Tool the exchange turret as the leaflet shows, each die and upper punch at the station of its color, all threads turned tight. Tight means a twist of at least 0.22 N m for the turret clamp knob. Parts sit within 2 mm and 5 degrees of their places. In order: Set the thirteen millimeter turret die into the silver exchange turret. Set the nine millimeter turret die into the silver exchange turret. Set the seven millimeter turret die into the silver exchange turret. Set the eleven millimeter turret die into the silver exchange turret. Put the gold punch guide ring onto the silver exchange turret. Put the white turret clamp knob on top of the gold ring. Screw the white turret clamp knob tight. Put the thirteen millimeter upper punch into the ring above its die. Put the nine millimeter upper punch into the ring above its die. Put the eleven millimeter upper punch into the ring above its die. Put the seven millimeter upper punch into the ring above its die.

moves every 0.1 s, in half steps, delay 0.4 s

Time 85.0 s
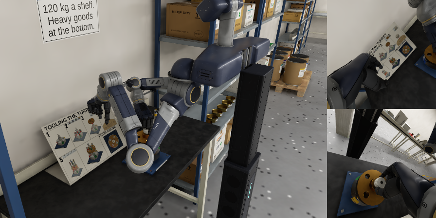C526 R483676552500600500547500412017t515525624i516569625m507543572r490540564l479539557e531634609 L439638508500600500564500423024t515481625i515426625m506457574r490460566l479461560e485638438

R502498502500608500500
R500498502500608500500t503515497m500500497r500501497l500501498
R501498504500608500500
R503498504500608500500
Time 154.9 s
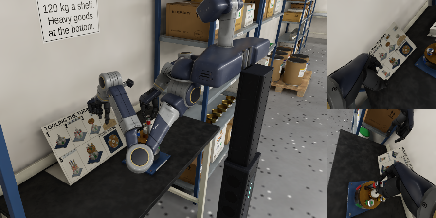C526 R485652541500600500409500458011t515528624i515563626m507545563r490543556l478542551e534606627 L439638508500600500564500423024t515481625i515426625m506457574r490460566l479461560e484638438

R506516501
R506522501
R504528501
R504530501e504512497
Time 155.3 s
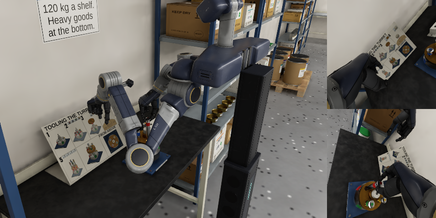C526 R485655541500600500409500458011t515528624i515563626m507545563r490543556l478542551e534608627 L439638507500600500564500423024t515481625i515426625m506457574r490460566l479461560e484638438

R504530499
R504530499
R502530502
R502526502
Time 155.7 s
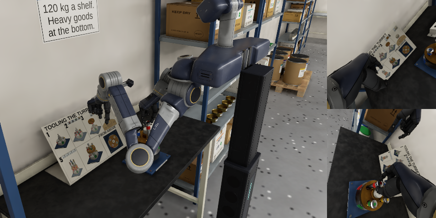C526 R485660541500600500409500458011t515528624i515563626m507545563r490543556l478542551e535611627 L439638508500600500564500423024t515481625i515426625m506457574r490460566l479461560e484638438

R504522501
R504518501
R504514499
R504512499
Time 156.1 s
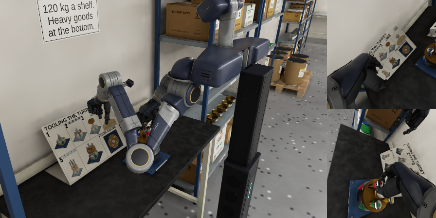C526 R485667541500600500409500458011t515528624i515563626m507545563r490543556l478542551e536615627 L439638507500600500564500423024t515481625i515426625m506457574r490460566l479461560e484638438

R502512500e498498498
R502506502e498496498
hold
hold
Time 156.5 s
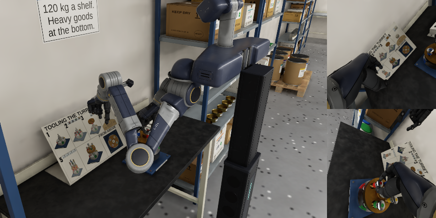C526 R485671541500600500409500458011t515528624i515563626m507545563r490543556l478542551e537618626 L439638508500600500564500423024t515481625i515426625m506457574r490460566l479461560e484638438

hold
Rt500507498i501493498
Rt499500500i500499500
Rt500498500i500501500
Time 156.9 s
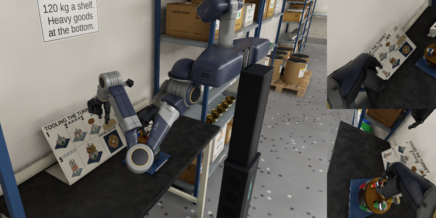C526 R485673541500600500409500458012t515528624i515563626m507545563r490543556l478542551e537618626 L439638508500600500564500423024t515481625i515426625m506457574r490460566l479461560e484638438

R502498502500498500500t500497500i500503500
R504488501t500497500i500504500
R505474505t500495500i500507500m500500502r500499502l500499501
R511460516t500497500m500499506r500496503l500500503
R518452531i500503500m500498508r500498506l500499503
R527446548m499499507r500499504l501498506
R534446561m499500505r500500503e555456547
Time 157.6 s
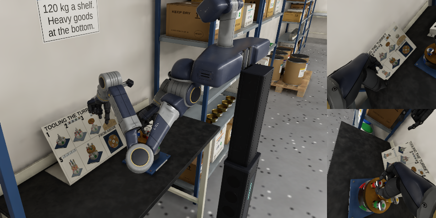C526 R485670541500600500410500457018t515524624i515568626m507545564r490543556l478542551e537616627 L439638508500600500564500423024t515481625i515426625m506457574r490460566l479461560e484638438

R537448568500502500500r500500502l500500503
R537450570r500500502l500500502
R532456563m500500501r500500502
R528466554r500500502
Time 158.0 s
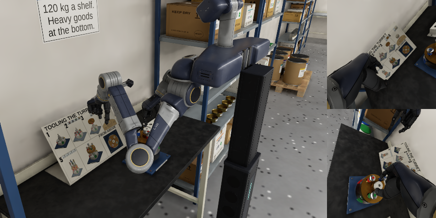C526 R489661549500600500410500457021t515522624i515572626m506543572r490540561l478540556e542612632 L439638507500600500564500423024t515481625i515426625m506457574r490460566l479461560e484638438

R521476537r500500502e548480516
R514486522r500500502e530480511
R506492511e515492505
hold
